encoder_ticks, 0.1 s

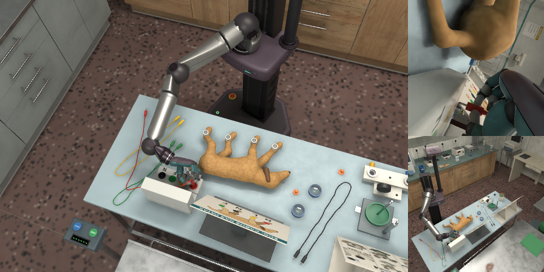R joints 23 107 97 45 -32 76 -171, 687 214 81, 47 81 -36, -87 50 0, 2, tips 17 33 107, 19 55 108, 6 45 63, -10 43 56, -22 42 51. Torso joints 705. Camera 1026 688 1547, -32 -35 -88, -64 77 -7
2314,3267,3149,2559,1681,2910,104,2,17,33,107,19,55,108,6,45,63,-10,43,56,-22,42,51,705

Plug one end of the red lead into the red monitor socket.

2312,3272,3147,2554,1680,2910,97,0,18,40,104,22,44,100,6,45,63,-11,44,55,-21,42,51,705
